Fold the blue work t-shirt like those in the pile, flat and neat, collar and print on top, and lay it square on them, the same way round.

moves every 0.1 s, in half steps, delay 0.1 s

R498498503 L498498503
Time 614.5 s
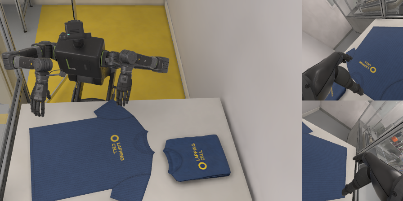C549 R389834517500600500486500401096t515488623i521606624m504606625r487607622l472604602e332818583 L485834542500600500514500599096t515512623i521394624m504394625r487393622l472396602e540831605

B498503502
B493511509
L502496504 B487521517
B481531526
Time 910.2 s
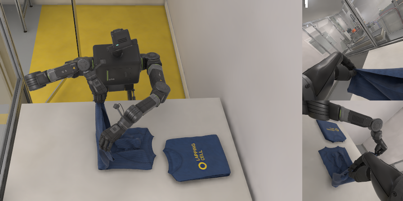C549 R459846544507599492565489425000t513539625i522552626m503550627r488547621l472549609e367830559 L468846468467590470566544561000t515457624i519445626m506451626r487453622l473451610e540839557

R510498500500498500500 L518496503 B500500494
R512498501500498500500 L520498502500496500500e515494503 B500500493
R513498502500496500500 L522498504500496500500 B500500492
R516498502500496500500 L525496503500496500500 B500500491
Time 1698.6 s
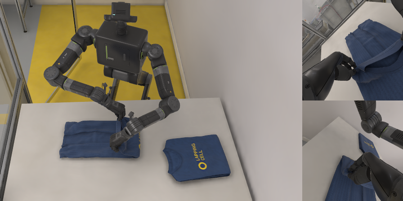C549 R483889550510599499599490489000t515535624i521550625m503548626r487547622l472549609e385848585 L485889497510600500599490508000t515452622i525443625m503446624r487449622l473447609e554859550

R554498507500492500500 L569498508500494500500 B505485486
R550498506500494500500 L561496507500494500500 B505486487
R548498505498496499500 L558498505500494500500 B505487487
R545496506498496499500 L555498505500494500500 B505488487
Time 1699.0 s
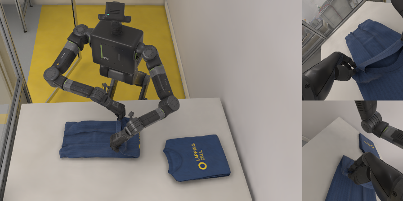C549 R483889551510599500599490490000t515535624i521550625m503548626r487547622l472549609e384849584 L485889497510599500599490508000t515452622i525443625m503446624r487449622l473447609e554859551

R541498505500494500500 L553498506 B504489488
R538498505 L548496505501496498500e538488515 B504489490
R538498505500496500500 L545496506501496498500 B504490491
R531496505498496499500e529492487 L536496504500496500500 B503491491
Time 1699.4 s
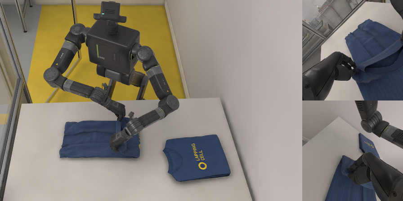C549 R483890550510600500599490490000t515535624i521550625m503548626r487547622l472549609e384849584 L485890497510599500599490507000t515452622i525443625m503446624r487449622l473447609e553858551

R528498503 L532498503500496500500 B502492492
R524496505498498499500 L529498504 B502493494
R519498504500498500500 L524496505500498500500 B502495495
R513498502500498500500 L518498503 B502496496
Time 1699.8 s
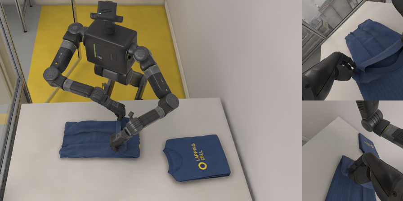C549 R483889551510599499599490489000t515535624i521550625m503548626r487547622l472549609e384848584 L485889497510599501599490508000t515452622i525443625m503446624r487449622l473447609e553856552

R509498501 L513498502 B501497497
R505498504
hold
hold
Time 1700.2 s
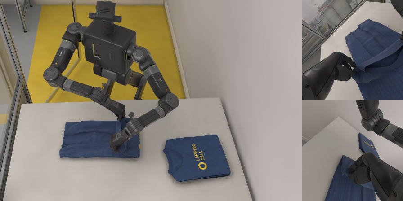C549 R483889550510599499599490489000t515535624i521550625m503548626r487547622l472549609e384848584 L485889497510599501599490507000t515452622i525443625m503446624r487449622l473447609e553856552

hold
hold
hold
hold
hold
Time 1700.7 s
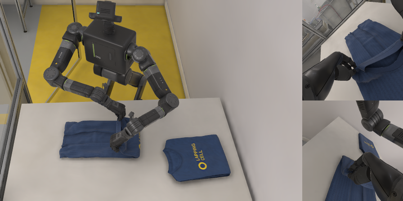C549 R483889551510599499599490489000t515535624i521550625m503548626r487547622l472549609e384848584 L485889497510599501599490507000t515452622i525443625m503446624r487449622l473447609e553856552

R493498503 L493498503
R486498502 L486498502500498500500
R474498501498502499500 L474498501
R464498501 L464498501500496497500
R454500502500504497500 L454498502500496497500
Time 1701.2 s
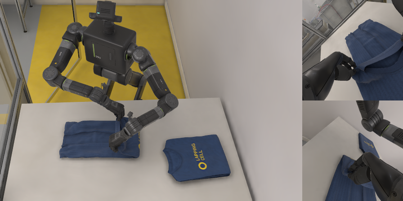C549 R481889550511599499599489489000t515535624i521550625m503548626r487547622l472549609e382848585 L483890497510599501599490508000t515452622i525443625m503446624r487449622l473447609e551856551

R447502501501504498500 L448498500500496497500
R444502499501506498500 L444500499500494500500
R443500501 L441500499500494500500
R441500499498504499500 L441500499498494499500
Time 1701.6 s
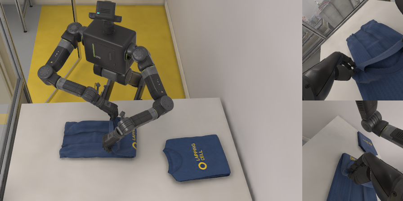C549 R471890550512599499598488486000t515535624i521550625m503548626r487547622l472549609e374850589 L473890496512599502599488511000t515452622i525443625m503446624r487449622l473447609e544858548

R441500499498504499500 L443500501500494497500
R441500499500506497500 L443500501500494497500
R443500501e458498527 L443500501500494497500
R443500501501504498500 L441498499498494499500
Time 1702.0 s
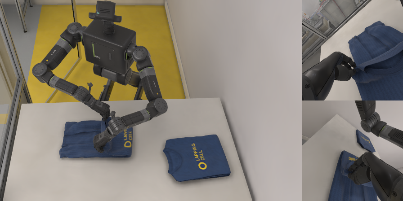C549 R460890550513599498598487483000t514535624i521550625m503548626r487547622l472549609e365851595 L462891496513599502598487515000t515452622i525443625m503446624r487449622l473447609e535859545

R441500499498504499500 L441498499500494500500
R443500501500506497500 L443500501500494500500
R441500499 L443500501500494497500
R441502499501504498500 L440500501500494497500
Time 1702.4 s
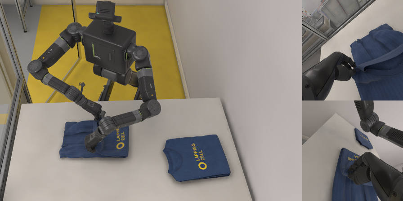C549 R448891549514599497597485480000t514535624i521550625m503548626r487547622l472549609e357851601 L450891495514599503597486519000t515452622i525443625m503446624r487449622l473447609e526859542

R441502499498504499500 L441498499
R441502499498506499500 L441500499498494499500
R443500501498506499500 L443500501498494499500
R448500500 L447498501500494497500
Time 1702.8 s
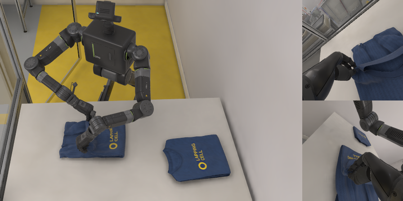C549 R437892549515599496596484477000t514535624i521550625m503548626r487547622l472549609e350851608 L439892495515599504596484523000t515452622i525443625m503446624r487449622l473447609e515858540

R453500500501504498500e477494525 L453500500
R460500501 L461498499500496500500
R466498500500504500500 L468500499500496500500
R476498500 L477498501
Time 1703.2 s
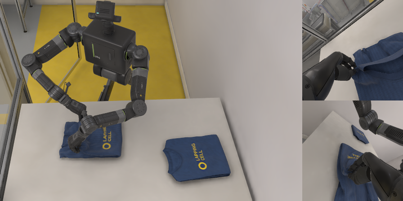C549 R427892548517599496595483474000t514535624i521550625m503548626r487547622l472549609e346851613 L429892495517599505595483526000t515452622i525443625m503446624r487449622l473447609e506857540

R484500501 L483498503
R492500501 L492498501
hold
hold
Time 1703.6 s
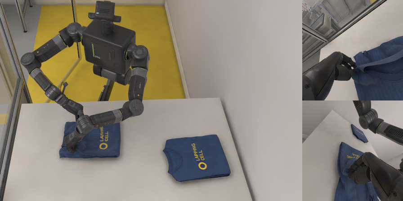C549 R423892548516599495595483473000t514535624i521550625m503548626r487547622l472549609e344851615 L425892495517598505595482527000t515452622i525443625m503446624r487449622l473447609e502856540

Rm502489494
R502498501498500499500
L500498503500498500500
R500498503
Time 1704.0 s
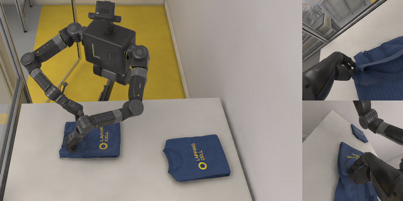C549 R423892548517598495595482473000t515535624i521550625m506549626r487547622l472549609e344851615 L425892494517598505595483527000t515452622i525443625m503446624r487449622l473447609e502856540

hold
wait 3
R499498502 L499496502
hold
hold
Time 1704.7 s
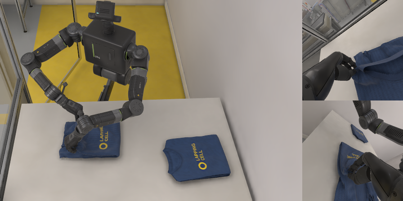C549 R423892548517598495595482473000t515535624i521550625m506549626r487547622l472549609e344851615 L425892495517598505594483528000t515452622i525443625m503446624r487449622l473447609e502856540

R500498503 L500498503
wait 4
R496498502501502498500 L496498502498500499500
R489498502 L489498502
R480498500502504497500 L479498502498498496500
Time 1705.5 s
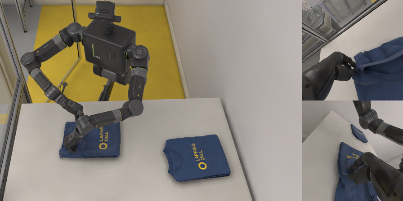C549 R423892548517598495595482473000t515535624i521550625m506549626r487547622l472549609e344851616 L425892495517598505594482528000t515452622i525443625m503446624r487449622l473447609e502856540

R474500501504504495500 L474498501498496496500
R467502501504506495500 L469500502496496495500
R464504501502506494500 L464502501496496495500
R463506500503508492500 L462506502496496492500
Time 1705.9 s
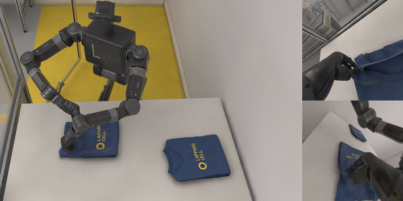C549 R418893548520598496593480470000t515535624i521550625m506549626r487547622l472549609e342852619 L420892495520598504593480530000t515452622i525443625m503446624r487449622l473447609e497855540

R463508500505508494500 L463508500496496492500
R463508500505508494500 L462508502496496495500
R463510500505506494500 L464512501496494495500
R462514502505506494500 L464514501496494495500
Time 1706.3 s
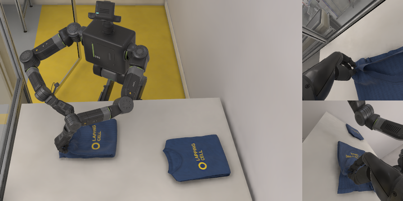C549 R410894548524597498590476464000t515535624i521550625m506549626r487547622l472549609e341853623 L412894494524597502591476533000t515452622i525443625m503446624r487449622l473447609e488852541

R463516500504508495500 L463514500496496492500
R464518501504508495500e494504518 L463518503496496492500
R463518500502508494500e495504516 L463518503495496494500e445472517
R466520500503506492500e498506513 L466520503496496495500e445468517
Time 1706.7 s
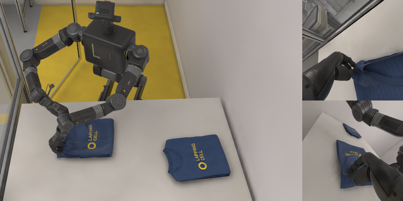C549 R403898548528596499587474459000t514535624i521550625m506549626r487547622l472549609e339855627 L404898494529596501589472536000t515452622i525443625m503446624r487449622l473447609e477849544

R470520501504506495500 L468520499496496495500e442466522
R473518500504506495500 L473518500e441472527
R477514501 L478512499497498498500e442472532
R484510501501504498500 L484508501497498498500e445474535
